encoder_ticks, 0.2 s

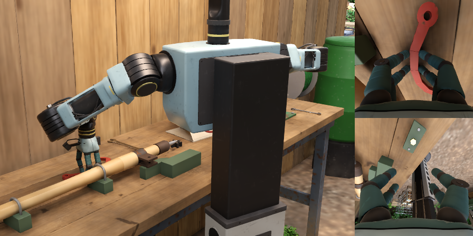R joints 63 78 -70 123 -78 89 -6, 330 -258 182, -26 22 -94, -64 -77 0, 68, tips 19 -42 131, 19 42 131, -19 42 131, -19 -42 131. L joints 40 50 -60 93 60 -82 -135, 460 268 16, -1 0 -100, 99 13 -1, 15, tips 19 16 131, 19 -15 132, -19 -15 132, -19 17 131. Torso joints 789. Base. Camera -994 736 681, 83 -48 -30, -50 -87 0
2767,2934,1246,3448,1155,3065,1976,68,19,-42,131,19,42,131,-19,42,131,-19,-42,131,2508,2615,1365,3110,2726,1120,514,15,19,16,131,19,-15,132,-19,-15,132,-19,17,131,789,0,0,2048

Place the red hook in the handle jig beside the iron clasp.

2767,2933,1246,3447,1155,3066,1976,68,18,-41,130,19,43,131,-19,43,131,-19,-41,131,2508,2615,1365,3108,2726,1120,513,0,19,-12,114,19,25,103,-19,25,103,-19,-25,103,789,0,0,2048
